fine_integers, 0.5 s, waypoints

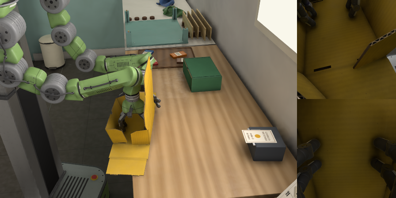R 500 -97 878, 2 0 -100, -100 -9 -2, 78, tips 18 -46 147, 18 48 146, -18 47 146, -18 -50 147. L 476 38 893, -3 -84 -54, -98 13 -14, 126, tips 19 100 127, 18 -113 118, -18 -103 129, -18 103 128. Base. Camera 790 -1115 1711, -18 82 -55, 98 19 -3
50033,-9727,87769,-23070,21136,-153,7804,1813,-4648,14699,1842,4756,14631,-1842,4697,14622,-1842,-4963,14670,47583,3803,89293,14578,-17916,9476,12610,1856,10037,12714,1842,-11298,11779,-1842,-10280,12854,-1842,10271,12841,0,0,0

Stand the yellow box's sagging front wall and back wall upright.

49901,-9772,86582,-23114,21248,14,7913,1882,-5029,14614,1842,4389,14687,-1842,4672,14728,-1842,-5310,14759,47947,1736,89376,15287,-15670,11548,12610,1856,9526,13127,1842,-9681,13300,-1842,-9559,13452,-1842,9554,13433,-4,-13,-1
